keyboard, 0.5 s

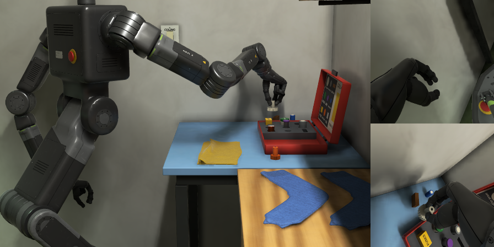R 335 372 2013, 0 100 0, 87 0 49, 8, tips 15 33 124, 24 57 126, 6 57 125, -10 41 58, -21 41 52. L -434 786 2050, 18 96 21, -63 28 -72, 16, tips 15 -31 124, 23 -62 125, 7 -63 125, -10 -40 66, -21 -39 59. Base. Camera 1274, -1 22 98, 100 2 0

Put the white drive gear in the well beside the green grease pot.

R> d75 f11 s59 e7 x8 thumb 0 1 0 ring -1 2 -2 little 0 1 -1
